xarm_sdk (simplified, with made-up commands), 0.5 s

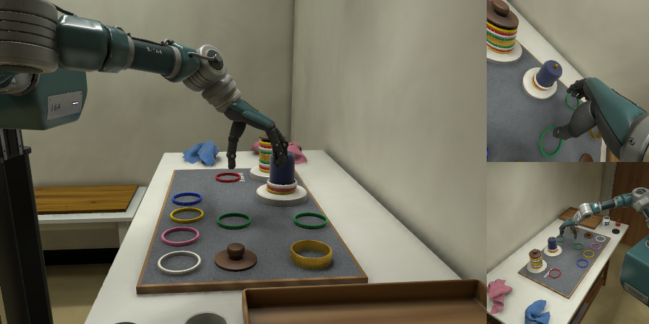R 602 -54 130, 2 -2 -100, 91 41 1, 83, tips 15 -2 124, 21 96 125, 4 95 126, -12 97 122, -28 96 106. Camera 760 -872 361, -21 94 -27, 98 22 0
arm.set_servo_cartesian([602.1, -54.4, 129.6, 179.5, 1.8, 114.4])
arm.set_gripper_position(736)
arm.move_thumb(15.4, -2.2, 124.2)
arm.move_index(21.2, 96.3, 125.3)
arm.move_middle(3.8, 95.5, 125.5)
arm.move_ring(-12.4, 96.6, 121.9)
arm.move_little(-27.9, 96.5, 106.4)

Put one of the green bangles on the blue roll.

arm.set_servo_cartesian([570.9, -120.1, 61.5, 179.7, 1.8, 109.9])
arm.set_gripper_position(737)
arm.move_thumb(15.4, -2.1, 124.2)
arm.move_index(21.1, 96.5, 125.2)
arm.move_middle(3.8, 95.7, 125.5)
arm.move_ring(-12.3, 96.8, 121.9)
arm.move_little(-27.9, 96.2, 106.4)
